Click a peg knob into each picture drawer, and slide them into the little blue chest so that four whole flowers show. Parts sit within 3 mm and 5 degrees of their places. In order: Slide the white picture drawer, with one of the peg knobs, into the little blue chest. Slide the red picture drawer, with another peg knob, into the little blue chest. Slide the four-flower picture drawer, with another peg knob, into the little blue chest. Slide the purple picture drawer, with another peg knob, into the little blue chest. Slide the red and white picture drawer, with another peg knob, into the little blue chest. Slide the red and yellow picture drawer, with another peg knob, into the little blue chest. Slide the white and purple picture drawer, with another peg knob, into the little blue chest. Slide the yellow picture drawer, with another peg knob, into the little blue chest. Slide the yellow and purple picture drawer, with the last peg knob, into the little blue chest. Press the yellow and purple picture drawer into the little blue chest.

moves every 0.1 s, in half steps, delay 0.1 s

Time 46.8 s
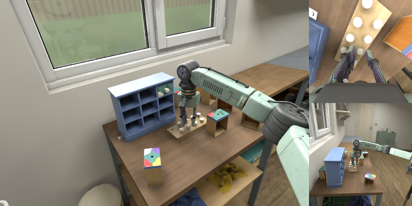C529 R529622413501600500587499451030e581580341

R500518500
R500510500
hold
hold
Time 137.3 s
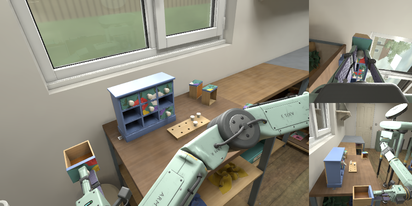C529 R442601332448500586486401492019e540574334

hold
B499497500
B496490500
R501498502501500502500 B494483500
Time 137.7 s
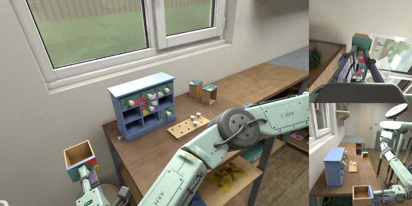C529 R442601332448501586486401492019e541574335

B491476500
B489470500
B487464500
B487461500
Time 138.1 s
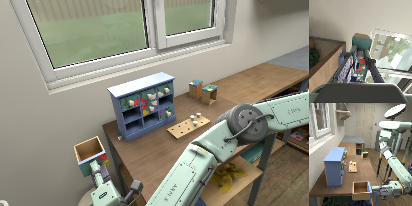C529 R450601337448500586486401492019e549574339

B486459499
B485459499
B485459500
B486460500
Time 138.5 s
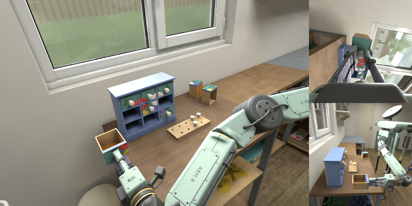C529 R465601347449500586486401492019e564574349

B487463500
B488467500
B491473500
B493480500
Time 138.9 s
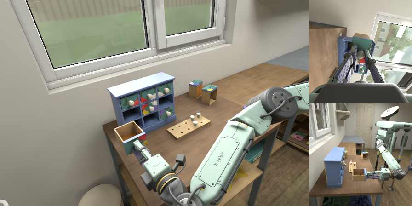C529 R480601356448500586486401492019e578574357

B495487500
B497493500
hold
hold
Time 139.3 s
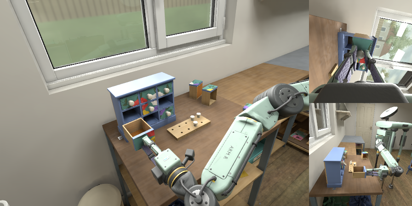C529 R486601359448500586486401492019e584574361

hold
hold
hold
hold
R499502523
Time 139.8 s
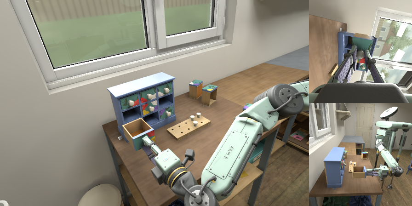C529 R485601359448500586486401492019e584574361

R497502549
R495502571
R494502574
R495502571500502500500
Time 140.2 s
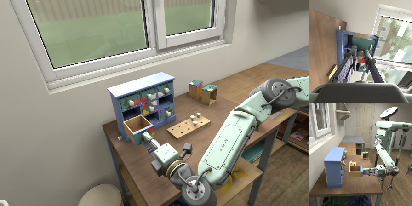C529 R485602367448500586486401492019e582571369

R495504559
R498502535
R500500513
hold
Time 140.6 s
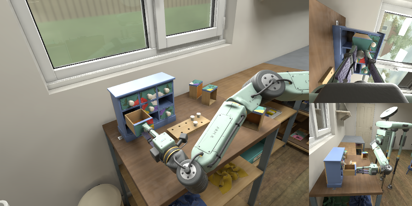C529 R484602379449500586486401492019e582569378

hold
R497498504
R495498507500498500500
R491498514
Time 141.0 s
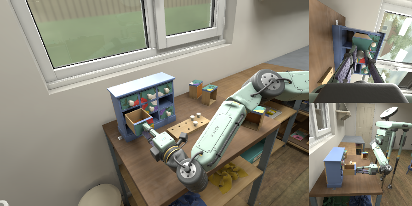C529 R484602380449500586486401492019e582569378

R491498516e499506514
R491500516
R491500516
R493500513
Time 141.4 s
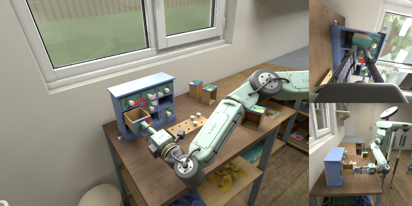C529 R482602383448501586486401492019e581569381

hold
R500500500
hold
hold
hold
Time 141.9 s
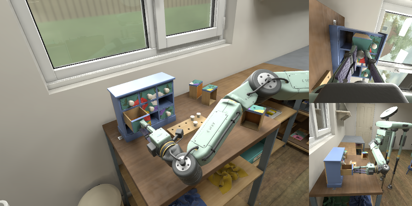C529 R481602384448500586486401492019e581570381

R490500515
R479500534
R471502552e498520522
R466502559e500522525
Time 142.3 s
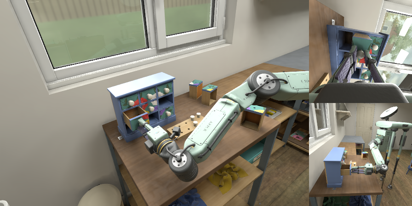C529 R479602389449500586486401492019e581571382

R464502560e501522520
R467502556e500522513
R473500544e501526515
R481500533e502518512
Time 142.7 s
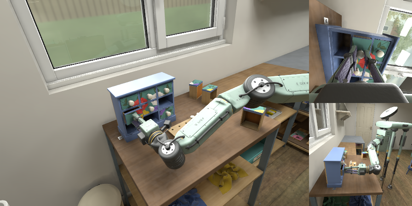C529 R472602400449500586486401492019e581576386

R487500523
R491500516
hold
R498500505
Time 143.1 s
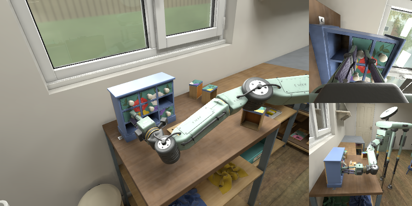C529 R469602404448500586486401492019e581579387

hold
hold
R498500505500500500515
R498500505500500500511
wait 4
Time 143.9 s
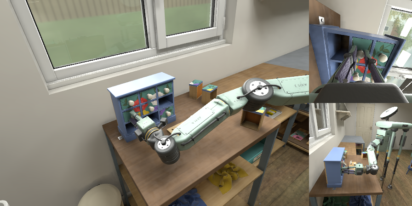C529 R469602404448500586486401492019e581579386

hold
hold
hold
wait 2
R508500489
